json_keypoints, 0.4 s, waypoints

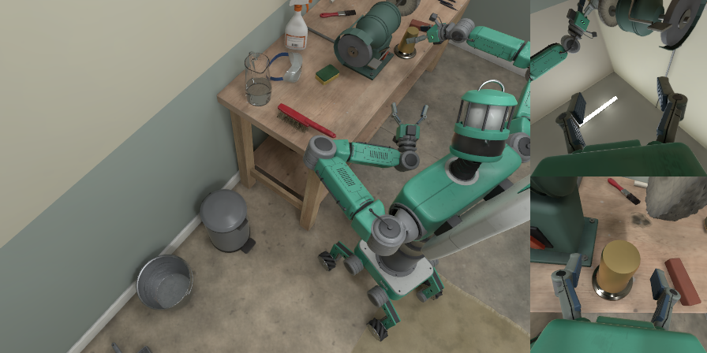R 691 -510 990, 80 18 -57, 22 -97 0, 99. L 370 -147 1058, 72 -59 37, 64 77 0, 102. Base. Camera -116 793 2176, 41 -25 -88, -54 -84 -2
{"right": {"points": [595.0, -531.7, 1058.9, 677.5, -451.6, 990.3, 704.3, -567.5, 990.3]}, "left": {"points": [284.3, -76.1, 1014.4, 409.2, -100.3, 1058.1, 331.7, -194.0, 1058.5]}, "base": [0.0, 0.0, 0.000]}

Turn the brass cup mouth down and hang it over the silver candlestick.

{"right": {"points": [534.0, -547.4, 1103.3, 615.8, -466.7, 1034.5, 643.4, -582.4, 1034.5]}, "left": {"points": [284.2, -76.0, 1013.8, 408.9, -100.5, 1058.0, 331.3, -194.0, 1058.1]}}
